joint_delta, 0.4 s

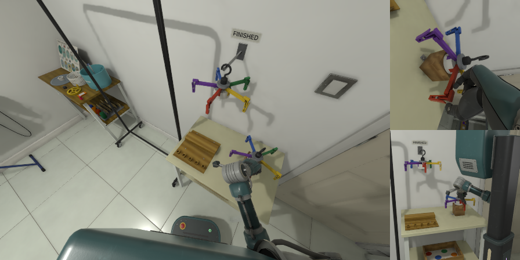R joints -11 12 -18 122 -38 -95 30, 367 -232 146, -18 -44 -88, 90 -44 3, 22, tips 14 22 124, 15 73 125, 7 44 67, -10 41 59, -22 40 53. Torso joints 841. Base. Camera 125 7 788, 60 8 -80, 13 -99 0

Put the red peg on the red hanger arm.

R502500500502500497497503t500499500i500503500m500499508r500500504l500500504 B500500500
